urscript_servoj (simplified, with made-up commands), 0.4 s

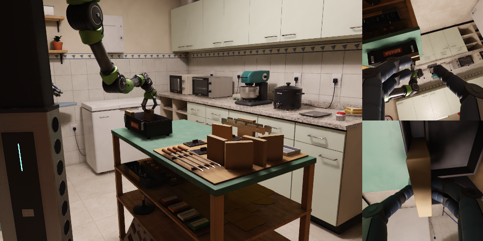R joints 19 28 69 -17 -60 -131, 685 -427 124, 19 15 -97, -52 86 3, 23, tips 0 -21 146, 12 19 147, -12 19 146. L joints -12 -29 141 0 -36 -131, 439 79 290, 53 -60 -60, 85 41 34, 33, tips 0 26 146, 12 -25 147, -12 -25 147. Torso joints 792. Base. Camera -1233 -613 440, 98 -2 -20, -2 -100 -2
right: servoj([0.3290, 0.4860, 1.2062, -0.3026, -1.0469, -2.2837])
right: rq_move(208)
right: set_thumb([0.000, -0.021, 0.146])
right: set_index([0.012, 0.019, 0.147])
right: set_middle([-0.012, 0.019, 0.146])
left: servoj([-0.2042, -0.5077, 2.4615, -0.0053, -0.6239, -2.2937])
left: rq_move(188)
left: set_thumb([0.000, 0.026, 0.146])
left: set_index([0.012, -0.025, 0.147])
left: set_middle([-0.012, -0.025, 0.147])
set_torso([0.792])
set_base([0.000, 0.000, 0.0000])

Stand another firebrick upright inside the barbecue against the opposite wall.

right: servoj([0.3293, 0.4866, 1.2047, -0.3020, -1.0473, -2.2847])
right: rq_move(187)
right: set_thumb([0.000, -0.024, 0.146])
right: set_index([0.012, 0.025, 0.147])
right: set_middle([-0.012, 0.026, 0.146])
left: set_index([0.012, -0.024, 0.146])
left: set_middle([-0.012, -0.024, 0.146])
set_base([0.000, 0.000, 0.0002])
